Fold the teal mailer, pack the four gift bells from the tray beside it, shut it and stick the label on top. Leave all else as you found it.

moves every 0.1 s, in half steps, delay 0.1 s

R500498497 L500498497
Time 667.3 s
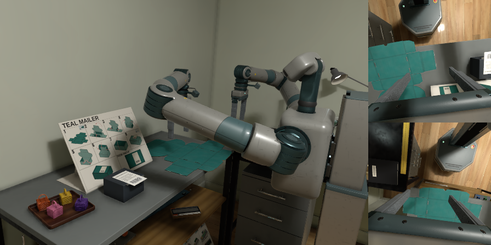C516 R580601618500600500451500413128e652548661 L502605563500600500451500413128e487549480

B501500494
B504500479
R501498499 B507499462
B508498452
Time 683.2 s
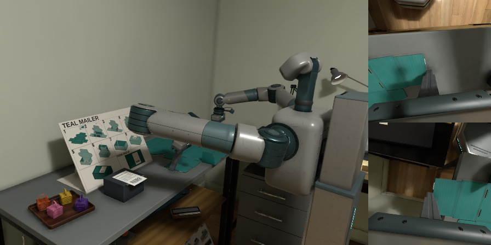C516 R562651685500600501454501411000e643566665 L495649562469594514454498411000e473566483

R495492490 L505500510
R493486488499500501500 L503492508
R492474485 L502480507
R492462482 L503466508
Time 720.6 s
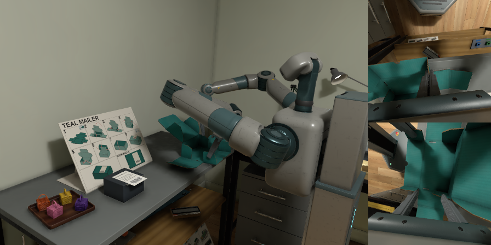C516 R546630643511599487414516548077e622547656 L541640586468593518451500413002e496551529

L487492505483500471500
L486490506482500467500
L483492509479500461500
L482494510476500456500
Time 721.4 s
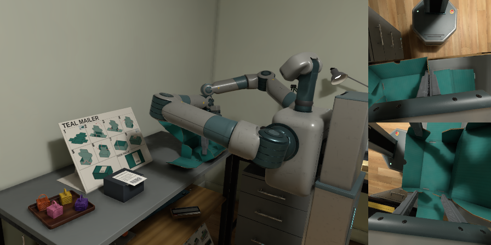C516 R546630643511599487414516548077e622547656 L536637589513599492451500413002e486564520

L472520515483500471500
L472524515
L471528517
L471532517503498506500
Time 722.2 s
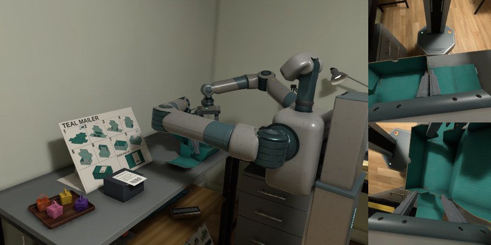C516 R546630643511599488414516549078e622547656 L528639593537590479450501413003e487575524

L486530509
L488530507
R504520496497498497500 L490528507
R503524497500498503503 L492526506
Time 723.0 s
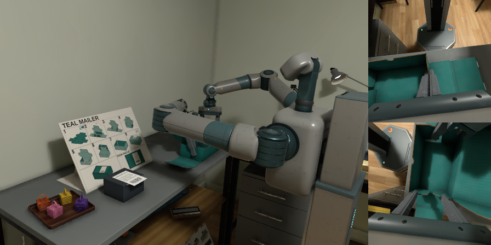C516 R546631643505600491413508549080e626545657 L524642595536591480451501413003e488576525

R501530501504500507500
R504530501503500503500
hold
hold
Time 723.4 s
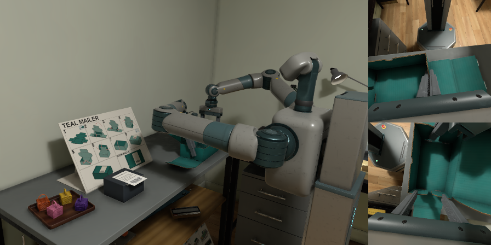C516 R544631644498600495413501549080e628545657 L524643595536591481452501412003e488577524

R506530500 L500500500500500500500
hold
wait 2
L500500500500500500524
hold
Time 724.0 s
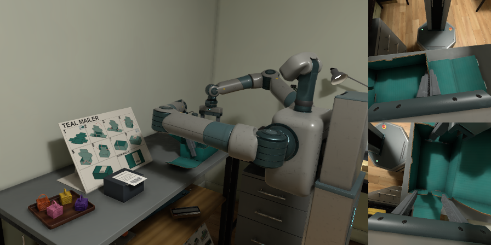C516 R544631644498600495413501549080e628545657 L524643595536591480452500412002e488577524

hold
hold
R506530500501500501497
R504530501 L501494499504500507500
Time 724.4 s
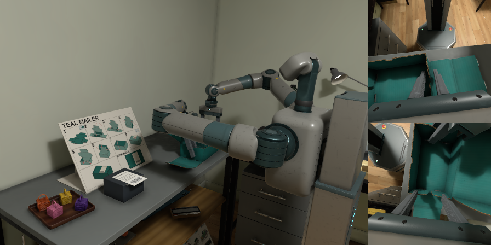C516 R544631644498600495413501549080e628545657 L524643595536591480452500412026e488577525

R500530503501500501495 L501484499506500514500
R497530506 L500454500512500522500
R493530507 L497424500515500528500
L485408489524500530500
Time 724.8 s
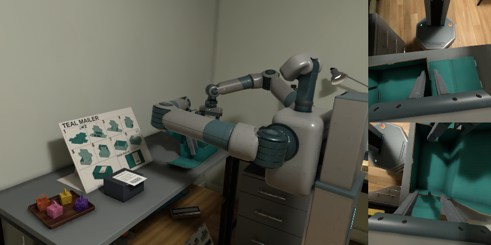C516 R544631644497600495413500549073e628545657 L524639595528595485452500412026e487573523

L471414470528498529500
L450444442533498520500e449448381
L435474420536496509497
L426500406537496504500
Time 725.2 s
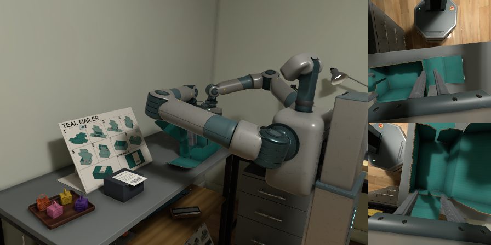C516 R543631645496600496413498549073e628546657 L519625589512599502452508413026e483559511

L427512402538496503495
L435522406537494510500
L442532410536492517495
L449540417535488524500e486536345
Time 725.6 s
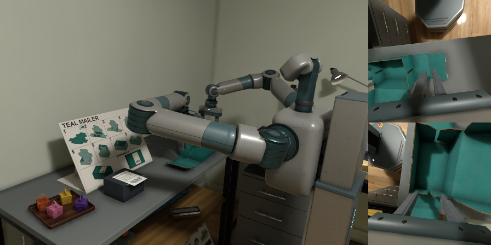C516 R543631645496600496413498549073e628546657 L506627572507596526454526415013e472563479

L454546421533488526496
L464560436530488520500
R504530501498498496500 L476578456526492513497
L488578481520494505500
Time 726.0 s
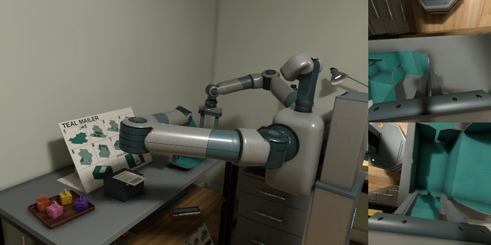C516 R543631645496600496413498549073e628546657 L499636559491589545455537418001e471571453

L497562494513498501497
L500536503
hold
R504530501498500496500
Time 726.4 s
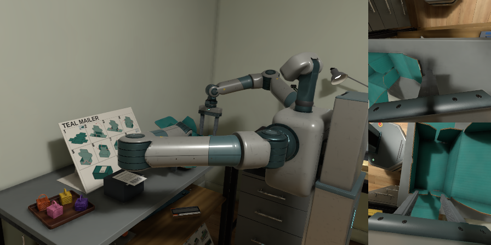C516 R543631645496600496412498548073e628546657 L498646557489585552456543421000e472581445

hold
hold
L501500501
hold
hold
L502500504
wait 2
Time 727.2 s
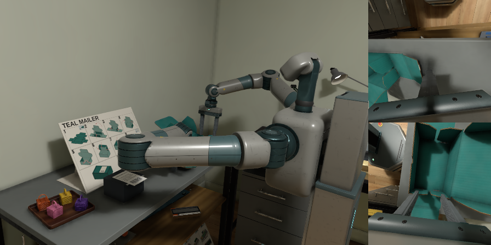C516 R543631645496600497412498548073e628546657 L498647557489585552456543421000e472582445

hold
L506500511506500497500
L515502525512498493500
L526502546524498486500e500528497
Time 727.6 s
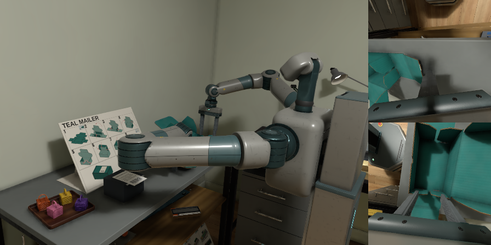C516 R543631645496600497412498548073e628546657 L499647558490584553457544422000e472582445

L532498563533498482500
L536490570539500479500
L538478568540500477500
L535458560533500482500
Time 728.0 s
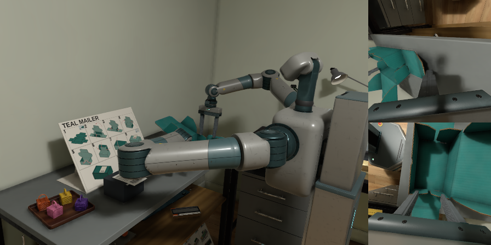C516 R543631645496600497412498548073e628545657 L503646568498573568463563432000e472588445

L530442550524500486500
R504530498 L530434550521502489500
L535436563521504489512e494498538
L539454572517508488500
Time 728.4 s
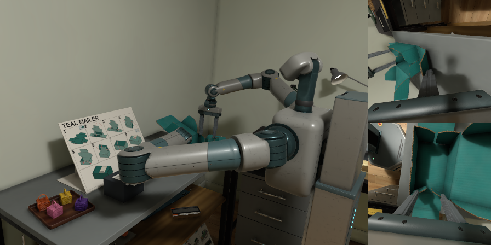C516 R543631645497600497412498548073e627545657 L508636576504562578469575442000e472592445

L536468575508514486529
L536480575495520485500
L535486577483526486515
L532490577471528490500
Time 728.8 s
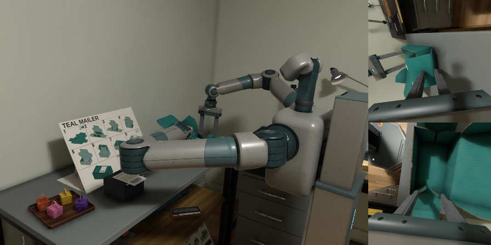C516 R543631645496600497413498548073e628545657 L515631589516559579471580447045e471590456

L531496573463526493507
L525502559456520500500
L520508540454514509505
L512512522452506519500e529426618
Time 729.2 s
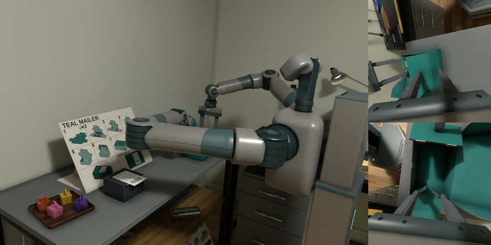C516 R543631645496600497413498549073e628545657 L520630601530574561465567435059e471578478

L506516511453502524500e536426613
L504516507453498527500e542428608
L503520503454498528500e549436609
L501524501457498531500
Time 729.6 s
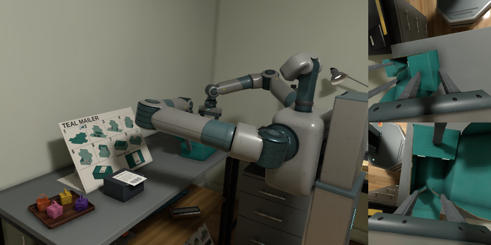C516 R543631645496600497413498549073e628545657 L521632603520591537457541420059e476565498

L499528501462496535496
L497534500470496543500
L494536500479494549500
L493536499492496550500
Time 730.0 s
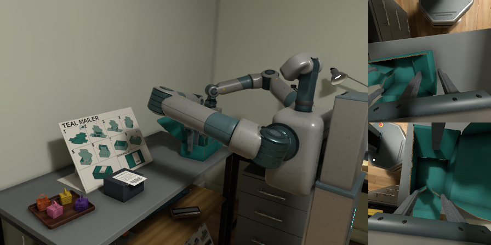C516 R543631645496600496413499549073e627545657 L521637604498599516452513413055e486556515

L491536497503496549496
L490534496511498546500
L491530495517498543495
L490522490520500538500
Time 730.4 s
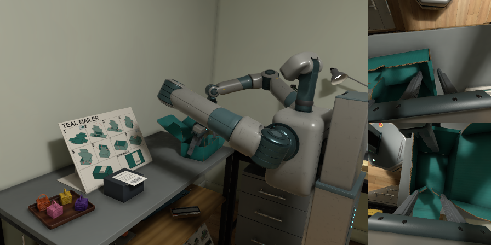C516 R543631645496600496413499549073e627545657 L520643603469594517453500412046e495550526

L487512485520500535496e525482520
L485504481515500528500e517486514
L485502481511500521481e512490508
L487502482
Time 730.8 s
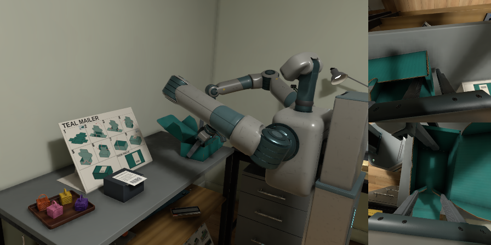C516 R542631645496600496413498548073e627545657 L518644602451583528452501412030e499547530

R506526503 L488504486499500504483
R506512503
R506496500500500497493
R492476482
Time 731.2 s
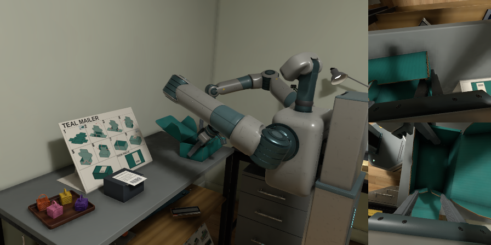C516 R542631645496600495412499548071e627546657 L517644600448581529452500412010e500546531

R472458454500500497488
R449460425e435468470
R436476410501498499489
R430492402
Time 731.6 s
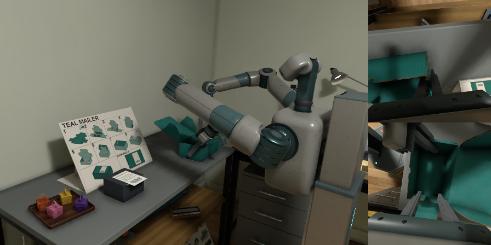C516 R537626637497600495412500548043e623542654 L516645600448581528452500412009e500546530

R429496400501500501488
R430498399e411490455
R430496399500500500488e411492449
R429498398e409496445
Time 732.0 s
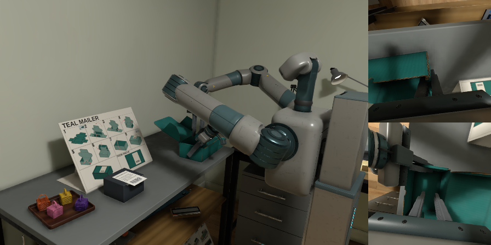C516 R525625619497600496412500548019e608539647 L516645600448581528452500412009e500546530

R432500403499500501497e415500445
R447512425
R467524453
R485534478
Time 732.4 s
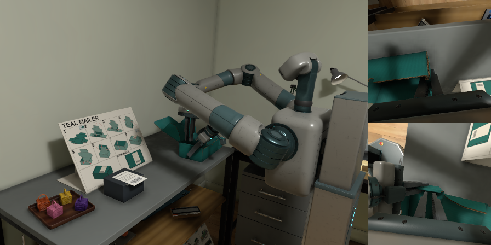C516 R514626604498600496412500548016e594538637 L516645600448581528452500412009e500546530

R496538493
R501538499 L503504500
R504540501500498500500 L503506500
R503548503 L503508500
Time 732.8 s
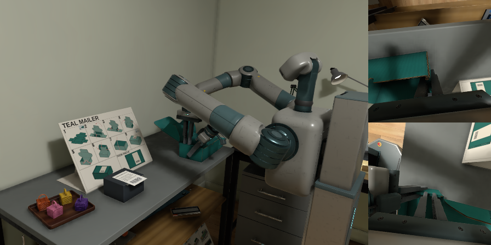C516 R513630602496600496412499548016e591540637 L516645600448581528452500412009e500546530

R503552503 L503510500
L503512500
R503552503
L501514499
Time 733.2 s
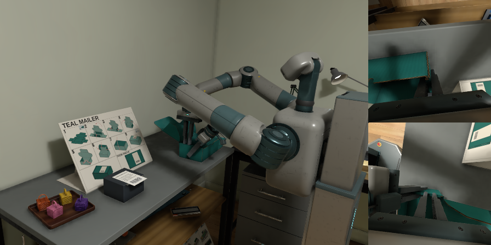C516 R513630602496600495412499548016e590541637 L516645600448581528452500412010e499547530

L501516499
hold
hold
hold
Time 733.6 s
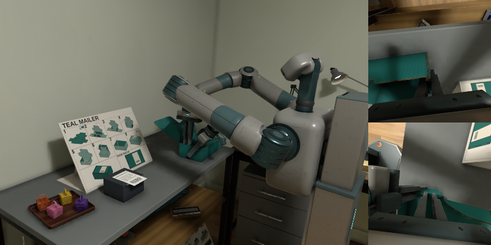C516 R513630602496600495412499548016e590541637 L517645600449581528452500412010e499547530

hold
hold
hold
R501526501
R501502501 L500510500501500501497
